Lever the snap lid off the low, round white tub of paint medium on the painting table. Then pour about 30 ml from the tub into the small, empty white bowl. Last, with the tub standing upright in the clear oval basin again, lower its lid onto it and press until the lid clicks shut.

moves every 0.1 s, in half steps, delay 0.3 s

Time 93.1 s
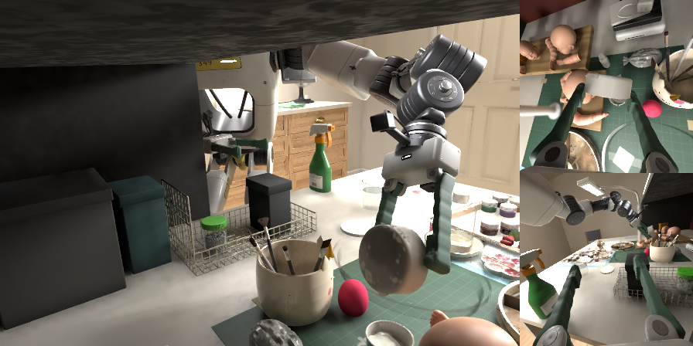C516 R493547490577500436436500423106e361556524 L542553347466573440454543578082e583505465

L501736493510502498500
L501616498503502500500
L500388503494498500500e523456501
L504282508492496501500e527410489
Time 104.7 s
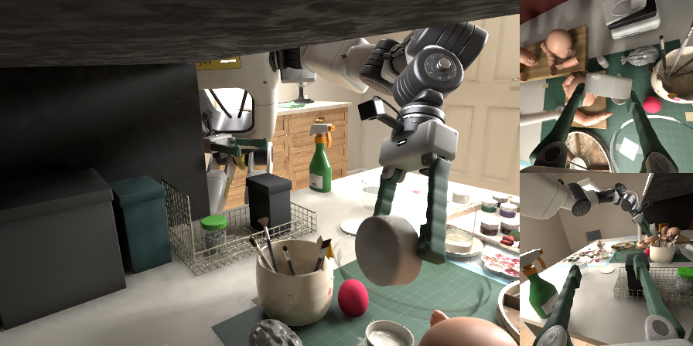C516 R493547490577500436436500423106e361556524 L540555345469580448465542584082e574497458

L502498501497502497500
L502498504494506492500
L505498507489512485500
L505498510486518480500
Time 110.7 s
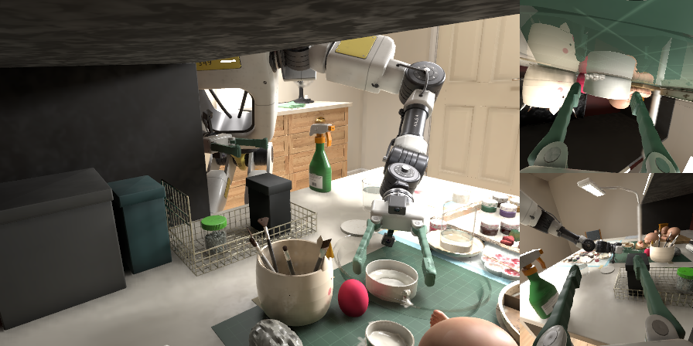C516 R493547490577500436436500423106e361557524 L552583379463533413592500461101e613510498

L501442524512504495500
L501448543521504491500
L501452558527506486500
L500458568531508485500
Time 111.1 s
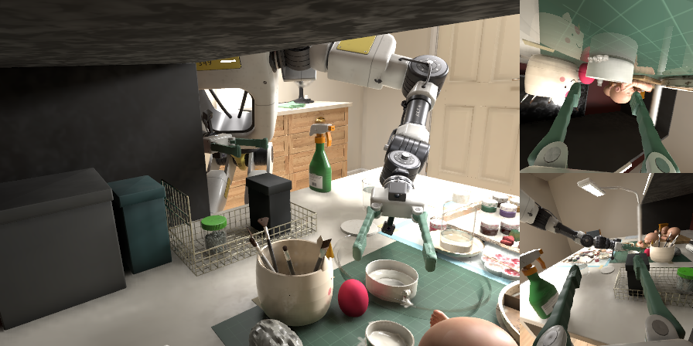C516 R493547490577500436436500423106e361557524 L552573380463536414592500461101e617502501

L504470576533508486500
L505484580533506486500
L509504586530504486500
L509522591527502486503
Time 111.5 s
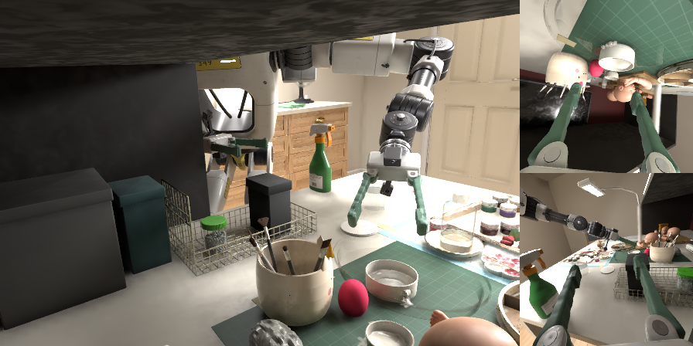C516 R493547490577500436436500423106e361557524 L552564391464553423591499458101e622491507

L511534598526500488500
L510540603526500488500
L511540601526502488500
L513538600526502488500
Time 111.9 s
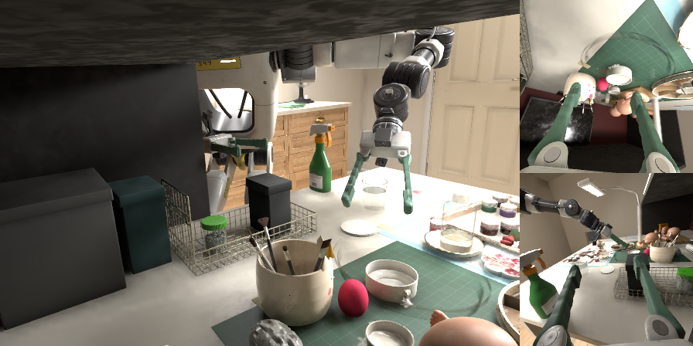C516 R493547490577500436436500423106e361557524 L553564410469571437589499455103e625484513

L511538598525500489500
L509536591522500490500
L507528569518500491503
L505518544512500495503
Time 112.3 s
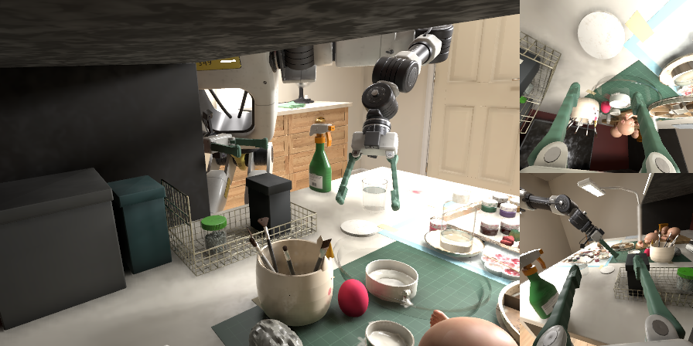C516 R493547490577500436436500423106e361557524 L556572431475583451589500455104e627481518

L503508521507500498503
hold
hold
hold
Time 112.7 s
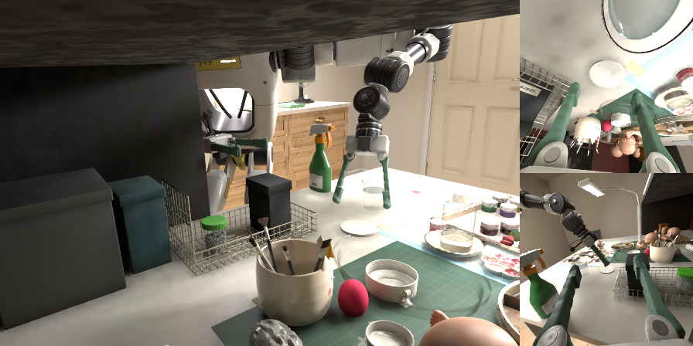C516 R493547490577500436436500423106e361557524 L557578447481590461589500455105e627479519

hold
hold
L497510497
L494522492
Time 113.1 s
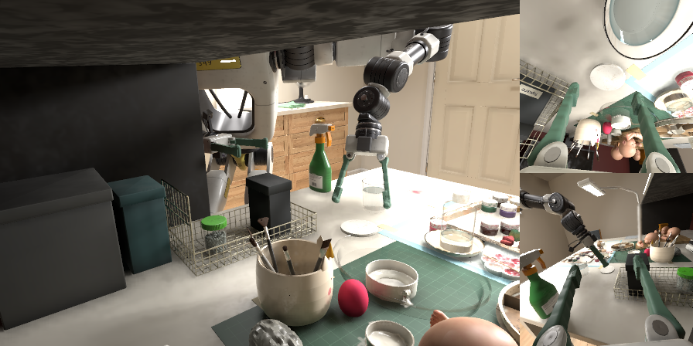C516 R493547490577500436436500423106e361557524 L557578447481590462589500455107e627479520

L492536485
L491544479
L491544482
L495538490
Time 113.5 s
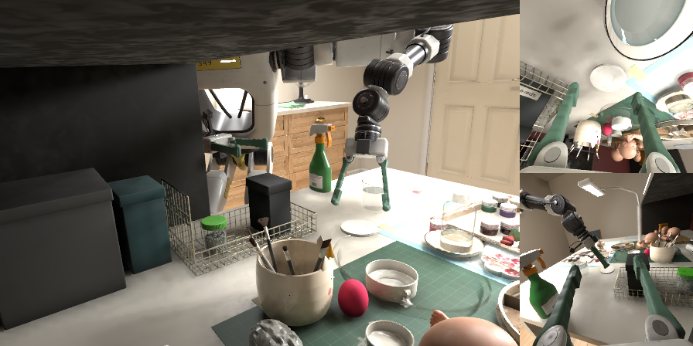C516 R493547490577500436436500423106e361557524 L557580447481591462589500455107e627481518

L498526496
L498516499
hold
hold
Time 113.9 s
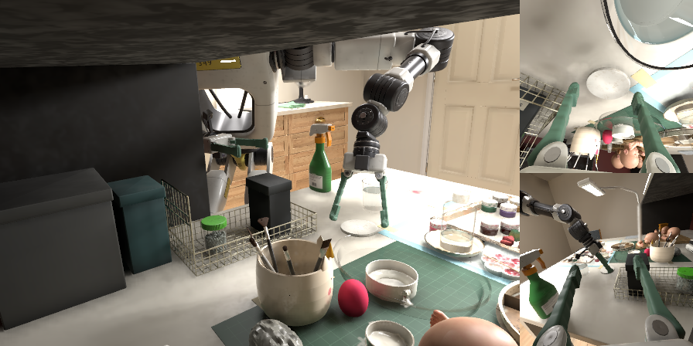C516 R493547490577500436436500423106e361557524 L555589443481591462589500455107e625486513

hold
L501500498500500500475
hold
hold
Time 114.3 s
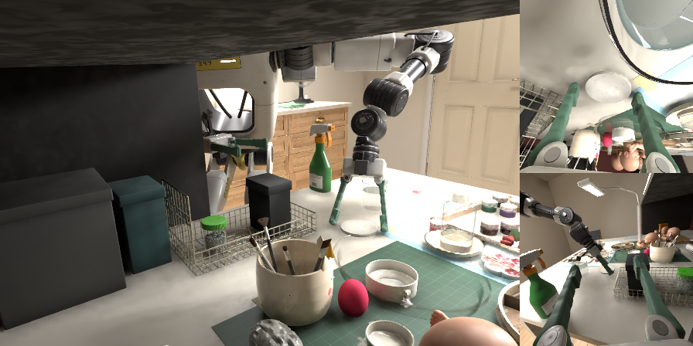C516 R493547490577500436436500423106e361557524 L555591443481591462589500455107e625487513

hold
L496502502
hold
hold
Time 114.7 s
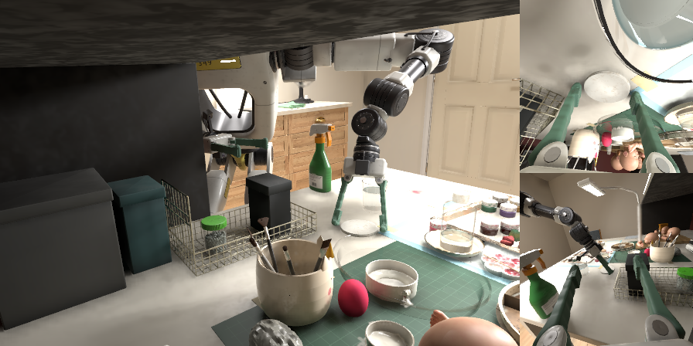C516 R493547490577500436436500423106e361557524 L556591443481591462589500455093e625487513

L499504502502500501494
hold
hold
hold
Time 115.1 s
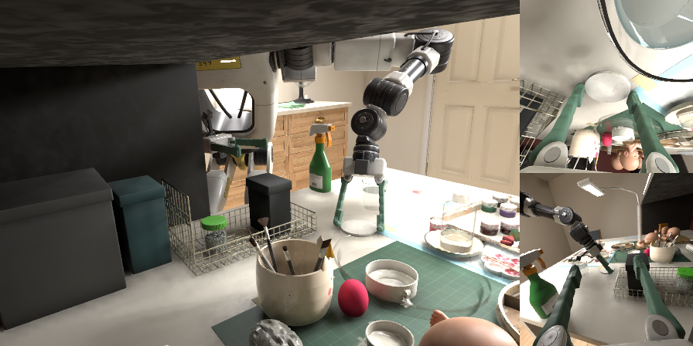C516 R493547490577500436436500423106e361557524 L555591443481590462589500455087e625487513

hold
hold
hold
L499500502
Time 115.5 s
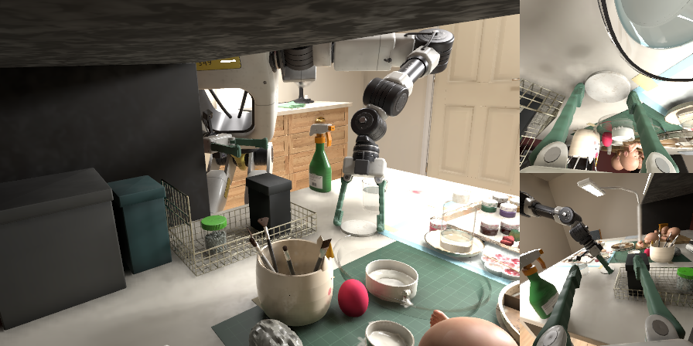C516 R493547490577500436436500423106e361557524 L555591443481591462589500455087e625487512

L498494499
L500480497
L501466493
L500454487
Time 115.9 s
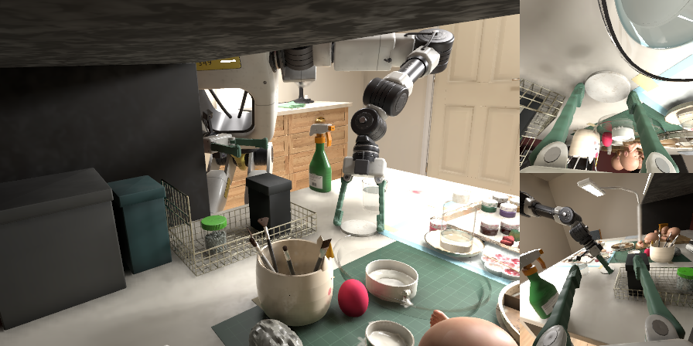C516 R493547490577500436436500423106e361557524 L555591443481591462589500455087e625487512

L498446480
L498442475
L498444465
L504458446e489502470
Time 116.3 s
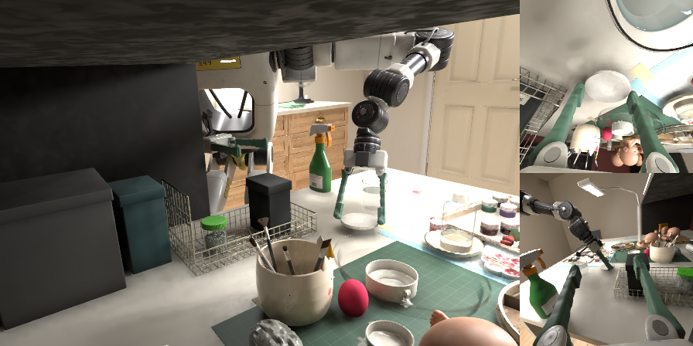C516 R493547490577500436436500423106e361557524 L555584441481590462589500455087e625485513

L507474430e484508460
L510484414e479516454
L511494410e474518447
L511496410
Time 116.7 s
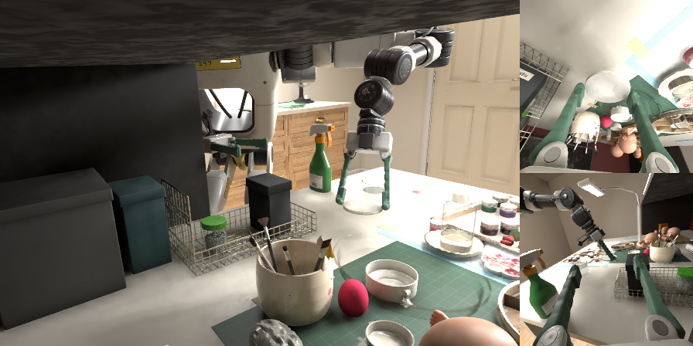C516 R493547490577500436436500423106e361557524 L555573434481591462589501455087e624485510

L511494410
L508498416
L505502420
L498510431
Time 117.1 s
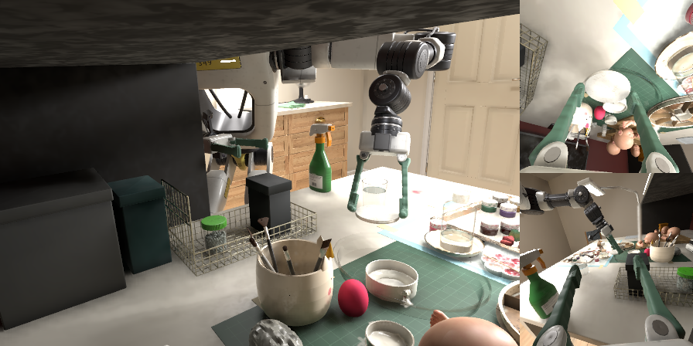C516 R493547490577500436436500423106e361557524 L557571415480591463589501455087e619488499

L494512442
L492510459
L495506478
L498504490498500499500
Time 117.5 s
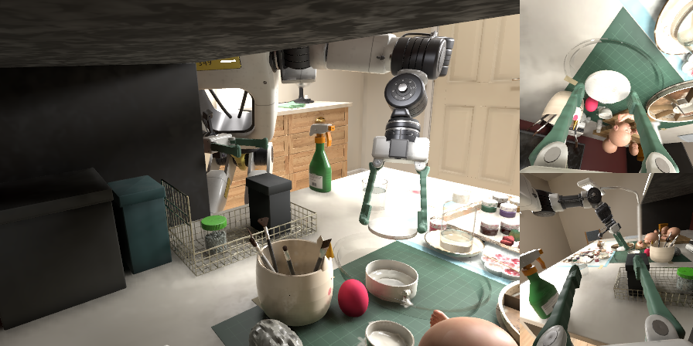C516 R493547490577500436436500423106e361557524 L558571398480591463589501455087e612492488

hold
hold
hold
L496504492
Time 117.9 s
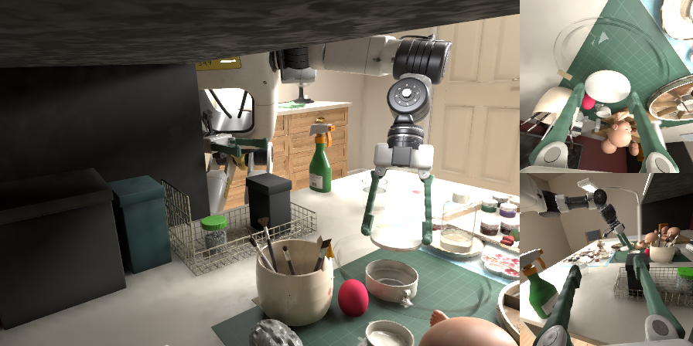C516 R493547490577500436436500423106e361557524 L557573392481591462589500455087e608494484

L491508479
L483512467
L479514459
L479516459
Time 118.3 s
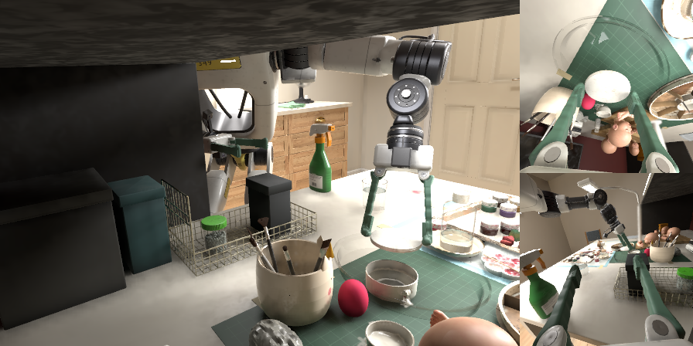C516 R493547490577500436436500423106e361557524 L557573391481591462589500455087e607494483

L483518465
L488518477
L493518486
L497516495
